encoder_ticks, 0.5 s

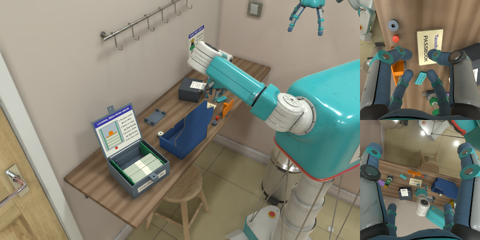R joints 125 31 -54 81 127 -115 4, 290 -10 535, 0 0 -100, 0 100 0, 126, tips 0 -73 123, 72 0 123, 0 72 123, -72 0 123. L joints 100 49 -111 94 -83 59 135, 514 224 133, 13 8 -99, 27 96 12, 36, tips 0 25 123, 25 0 123, 0 -25 123, -24 0 123. Torso joints 526. Base. Camera -461 878 1011, 67 -33 -66, -44 -90 0
3473,2398,1438,2970,3490,737,2090,126,0,-73,123,72,0,123,0,72,123,-72,0,123,3191,2604,782,3116,1107,2721,3582,36,0,25,123,25,0,123,0,-25,123,-24,0,123,526,0,0,2048

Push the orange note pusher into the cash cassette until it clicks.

3473,2398,1438,2970,3490,737,2091,126,0,-73,123,72,0,123,0,72,123,-72,0,123,3171,2450,787,3012,1105,2711,3646,36,0,25,123,24,0,123,0,-25,123,-25,0,123,525,0,0,2048
